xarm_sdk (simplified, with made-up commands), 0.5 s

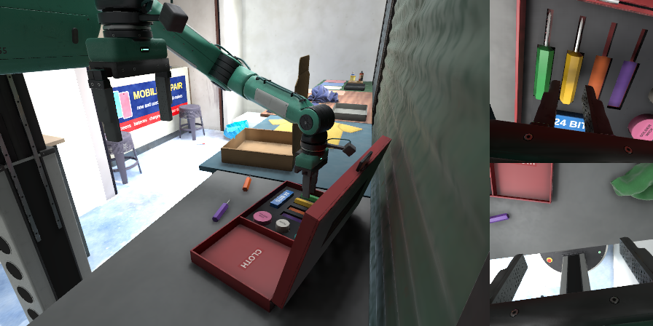R 420 -68 336, 0 0 -100, 0 -100 0, 110. L 647 295 63, 0 1 -100, -28 -96 -1, 27. Base. Camera 724 -401 448, -33 85 -40, 93 36 -1
right.set_servo_cartesian([419.7, -67.7, 335.9, 179.9, 0.1, 0.0])
right.set_gripper_position(850)
left.set_servo_cartesian([646.8, 295.4, 62.7, -179.7, 0.2, -16.3])
left.set_gripper_position(206)
base.move(0.0, 0.0, 0.0)

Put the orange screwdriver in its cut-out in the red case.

right.set_servo_cartesian([419.5, -67.6, 336.0, 180.0, 0.0, 0.0])
left.set_servo_cartesian([595.9, 308.8, 98.1, -179.6, 0.0, 11.4])
left.set_gripper_position(415)
